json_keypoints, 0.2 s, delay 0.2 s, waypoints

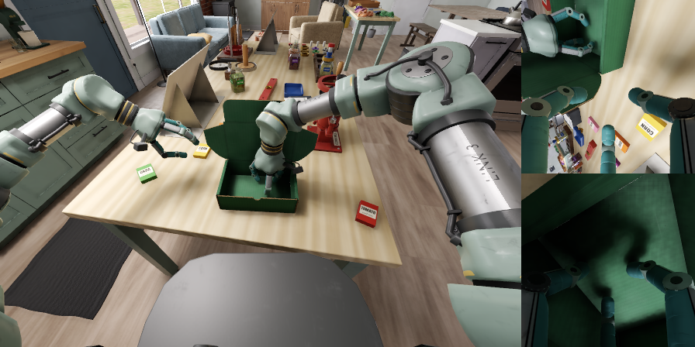R 521 -21 804, 1 6 -100, -49 87 5, 52, tips 0 -34 147, 29 17 147, -29 17 147. L 567 218 933, 14 -71 -69, -54 53 -65, 57, tips 0 36 146, 32 -18 147, -32 -18 146. Base. Head 0 47. Camera 106 2 1297, 68 0 -73, 0 -100 0
{"right": {"points": [519.9, -27.9, 923.6, 538.9, -51.9, 802.1, 504.1, 10.7, 805.5], "thumb": [0.0, -34.0, 146.7], "index": [29.2, 16.8, 146.6], "middle": [-29.4, 16.5, 146.6]}, "left": {"points": [549.3, 303.2, 1015.8, 545.8, 238.8, 907.5, 587.5, 198.1, 957.8], "thumb": [0.0, 36.3, 146.3], "index": [32.1, -18.5, 146.7], "middle": [-31.5, -17.8, 146.4]}, "base": [0.0, 0.0, 0.000], "head": [-0.002, 0.819]}

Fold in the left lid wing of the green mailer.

{"right": {"points": [519.4, -27.6, 905.8, 538.5, -51.7, 784.4, 503.6, 11.1, 787.7], "thumb": [0.0, -33.8, 146.6], "index": [28.9, 17.2, 146.5], "middle": [-29.6, 15.9, 146.5]}, "left": {"points": [594.1, 265.9, 1008.3, 592.5, 189.8, 907.7, 638.2, 157.3, 961.8], "thumb": [0.0, 35.6, 145.9], "index": [32.5, -18.5, 146.3], "middle": [-31.1, -17.3, 146.4]}, "base": [0.2, 0.7, 0.000]}
